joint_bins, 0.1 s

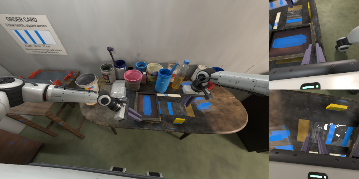R joints 90 42 -116 77 -83 66 -147, 530 -306 56, -1 0 -100, 0 100 0, 22. L joints 77 40 -111 105 98 -26 142, 403 5 54, 2 -68 -74, -100 -4 0, 14. Torso joints 340. Base. Head 6 47. Camera 150 8 588, 68 7 -73, 10 -100 0

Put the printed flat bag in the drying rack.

128 128 128 128 128 128 128 43 128 128 128 128 128 128 128 0 128 128 128 128 128 128
